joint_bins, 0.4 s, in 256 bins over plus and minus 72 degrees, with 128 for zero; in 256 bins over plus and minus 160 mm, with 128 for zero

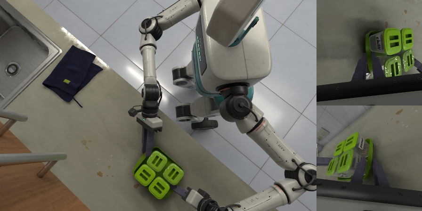R joints 68 -14 -81 80 -127 41 69, 379 370 33, 14 85 -50, 51 -50 -70, 23. L joints 92 132 -88 115 -63 68 26, 273 524 31, 53 -27 -81, 58 -58 57, 15. Torso joints 254. Camera 332 368 970, -2 -20 -98, -100 7 0

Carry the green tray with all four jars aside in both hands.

128 128 128 128 128 128 128 0 128 128 128 128 128 128 128 1 128
